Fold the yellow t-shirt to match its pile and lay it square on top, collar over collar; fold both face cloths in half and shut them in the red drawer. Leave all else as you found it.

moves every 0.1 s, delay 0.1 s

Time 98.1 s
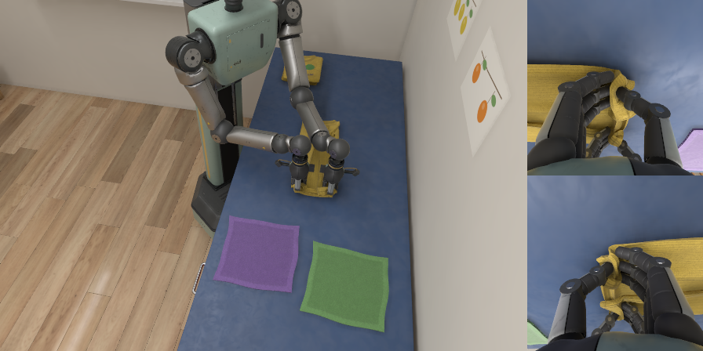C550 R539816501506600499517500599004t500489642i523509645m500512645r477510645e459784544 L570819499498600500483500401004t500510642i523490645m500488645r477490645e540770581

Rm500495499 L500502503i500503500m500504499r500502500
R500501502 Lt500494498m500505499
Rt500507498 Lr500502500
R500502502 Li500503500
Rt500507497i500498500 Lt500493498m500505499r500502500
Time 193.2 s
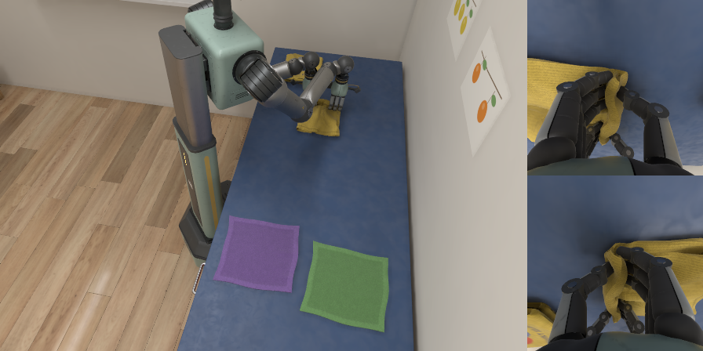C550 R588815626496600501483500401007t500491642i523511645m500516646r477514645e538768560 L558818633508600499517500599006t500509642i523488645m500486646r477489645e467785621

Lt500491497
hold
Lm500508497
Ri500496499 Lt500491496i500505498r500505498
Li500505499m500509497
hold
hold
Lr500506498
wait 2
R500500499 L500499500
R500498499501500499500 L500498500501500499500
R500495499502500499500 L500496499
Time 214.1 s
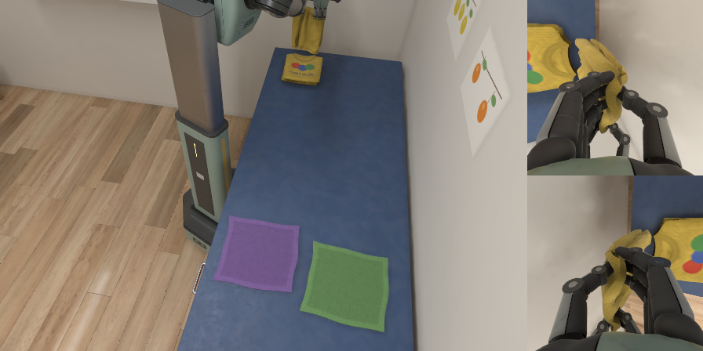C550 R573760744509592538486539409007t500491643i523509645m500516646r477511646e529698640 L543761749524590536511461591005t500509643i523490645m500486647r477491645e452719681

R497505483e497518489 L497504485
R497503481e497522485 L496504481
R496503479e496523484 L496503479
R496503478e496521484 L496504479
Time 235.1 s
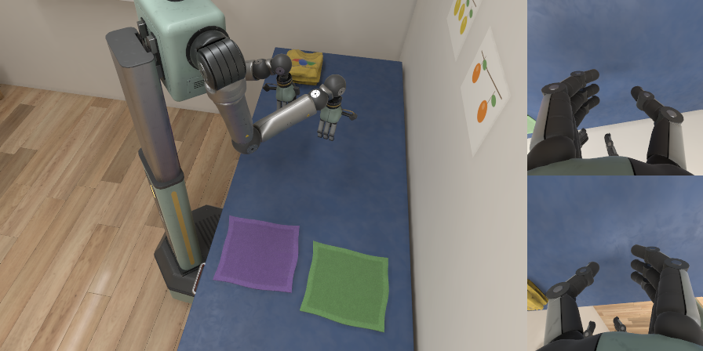C550 R566770530508599511458513410047t500467645i523531647m500531647r477532647e486740488 L527772558519598504541488590047t500533645i523469647m500468647r477469647e432740579

B434467441
B436468442
B436468443
B437468444
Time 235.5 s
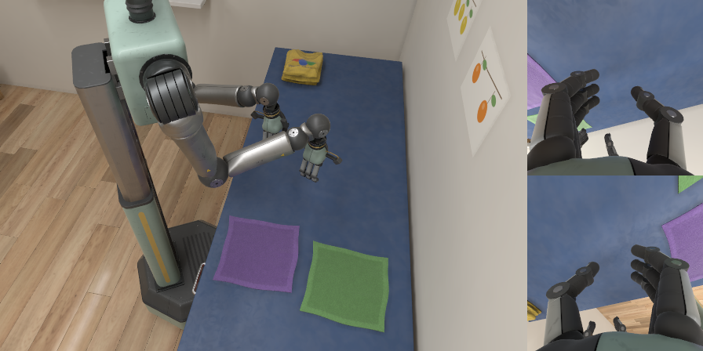C550 R548770479510599509443513419047t500467645i523531647m500531647r477532647e462739452 L514772513520598501557488582047t500533645i523469647m500468647r477469647e425740551

B439469445
B441470446
B444471449
B445471451
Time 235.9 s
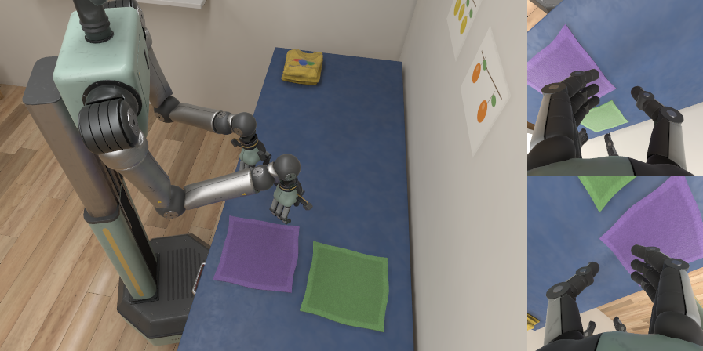C550 R523770435511599508430513430047t500467645i523531647m500531647r477532647e434739423 L496772474519598497569488571047t500533645i523469647m500468647r477469647e414740527

B448473454
B453476458
B457477461
B461479464
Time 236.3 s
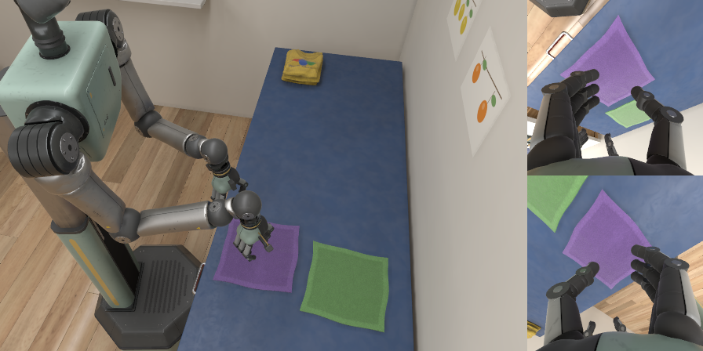C550 R497770402512599506421514440047t500467645i523531647m500531647r477532647e406739402 L475772445519598495578488561047t500533645i523469647m500468647r477469647e401740508

B466482469
B471484474
B475486478
B480489481
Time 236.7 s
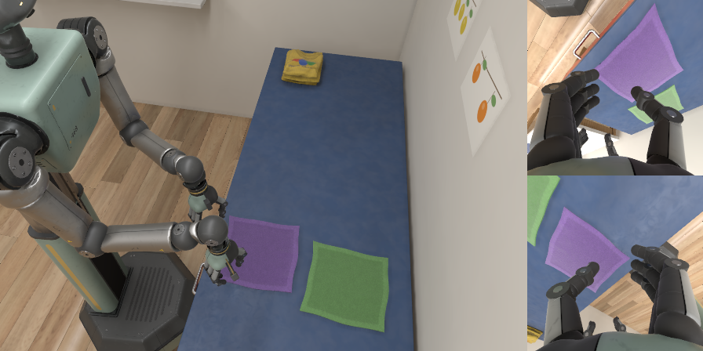C550 R478770383513599505416513447047t500467645i523531647m500531647r477532647e386739390 L460772427518598493584488554047t500533645i523469647m500468647r477469647e391740496

B486492486
B491495491
hold
hold
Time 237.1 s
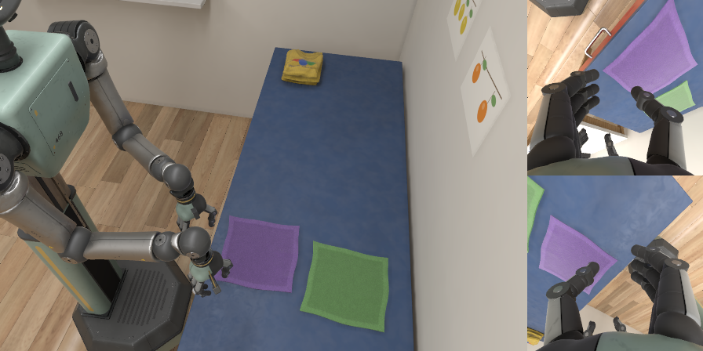C550 R469770376513599504414514450047t500467645i523531647m500531647r477532647e376739385 L453772421518598492586488550047t500533645i523469647m500468647r477469647e386740490

hold
hold
hold
hold
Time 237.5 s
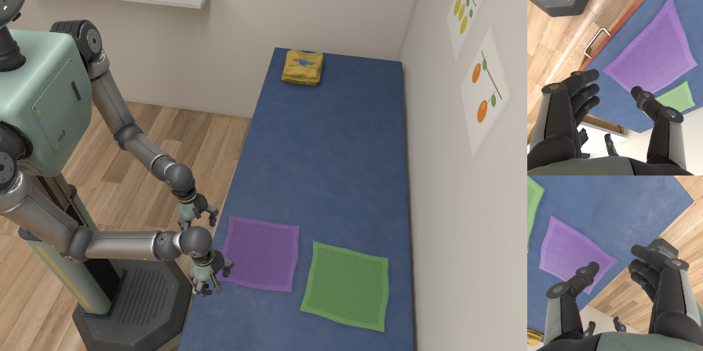C550 R470770376513599504414513450047t500467645i523531647m500531647r477532647e376739385 L454773421518598492586488551047t500533645i523469647m500468647r477469647e386740491

hold
hold
hold
hold
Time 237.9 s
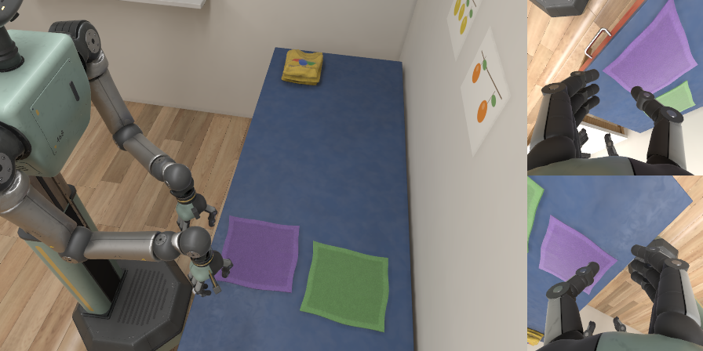C550 R470770376513599504414513450047t500467645i523531647m500531647r477532647e376739385 L454772421518598492586488550047t500533645i523469647m500468647r477469647e386740491

R497500501499497500500 L501499504500497500500
R494501502499494500500 L503498507499494501500
R492502502498491499500 L506498510499491501500
R490503503497489499500 L508498513499489501500
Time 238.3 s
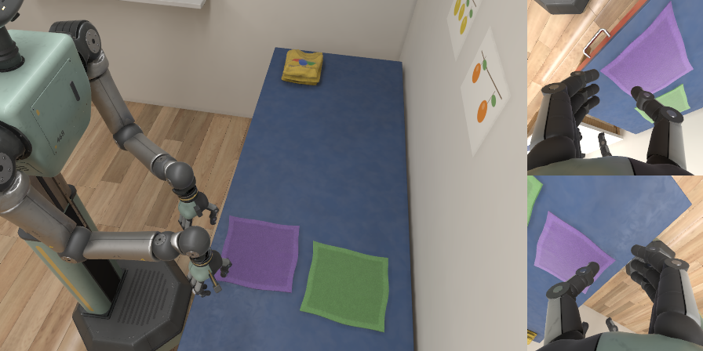C550 R468771376513599504417513445047t500467645i523531647m500531647r477532647e375740385 L455772423518598492582490556047t500533645i523469647m500468647r477469647e386740491

R489503503497486499500 L511497516499487501500
R488504504497484499500 L512497516499485502500
R489504504497484499500t500501500i500499500m500499500r500499500 L512497516499484502500
R488504504497485499500 L513497515499484502500t500499500i500501500m500501500
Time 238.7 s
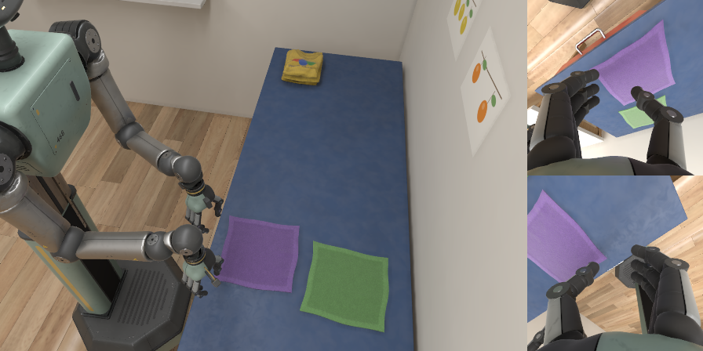C550 R464772378514599501431511428047t500467645i523531647m500531647r477532647e370741386 L460771430517598495569492572047t500533645i523469647m500468647r477469647e387740492

R488504505496485499500 L512498515499485502500
R488505505496484499500t500501500r500499500 L511498514499485502500
R489505505497484499500 L511498514499484501500
R489504506497484499500 L511497513499484501500r500501500
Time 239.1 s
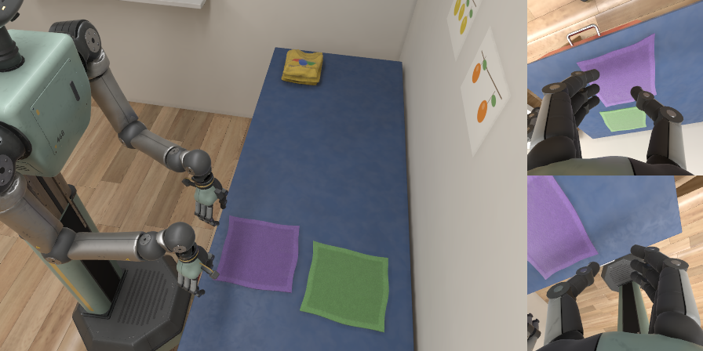C550 R459775379515599499450507413045t500468645i523531647m500531647r477531647e364741385 L465771436515599497550495586046t500533645i523469647m500469647r477469647e390739493

R489504507497484499500t500501500i500499500 L510497512499484502500
R489505507497484499500 L510497511498485502500
R489505507496485499500m500499500r500499500 L510498511498485501500
R489505507495485498500t500501500i500499500 L510498510499485501500t500499500m500501500
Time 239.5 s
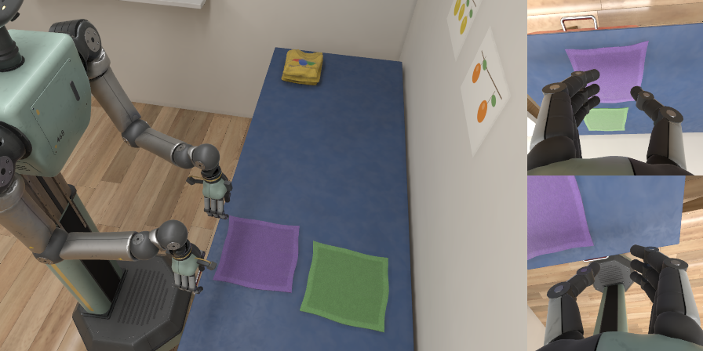C550 R455777382517598498473502404045t500468645i523530647m500531647r477530647e358742385 L470770441513599497528499596046t500533645i523469647m500469647r477469647e393738493

R489505507495485497500t500503500i500498500m500498500r500498500 L511497509499484501500
R490505507495485497500t500501500i500499500 L511497509499484501500
R490505508495485497500r500499500 L511497509499485502500
R490505508495485497500t500501500i500499500 L511497508498485502500i500501500
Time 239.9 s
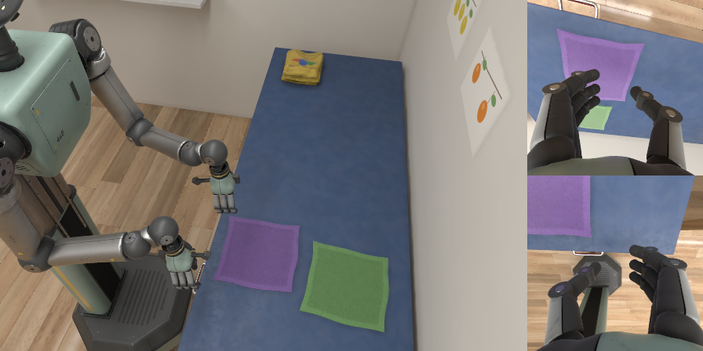C550 R451780385522597494495495400041t500470645i523529647m500529647r477529647e351742379 L475769446512599499505500600044t500532645i523469647m500470647r477469647e397737494

R490505509495485497500 L511498507498484501500
R490505509495485497500r500499500 L511498506499484501500
R490505509495485497500m500499500 L512497506499485501500
R491505509495485497500 L511497506499485501500t500499500m500501500r500501500
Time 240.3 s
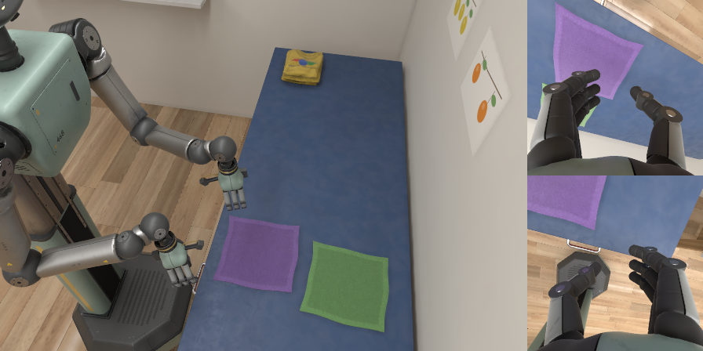C550 R447782389529595492518486403040t500470645i523528647m500529647r477528647e346741368 L480768449510600499481502598044t500532645i523470647m500470647r477469647e401736493

R491505509496485497500i500499500 L511498506499485501500
R491505509496485497500 L511499505498484501500
R492505510495485497500t500501500m500499500r500499500 L510498504498484501500
R492505510495485497500i500499500 L510498504499484501500i500501500
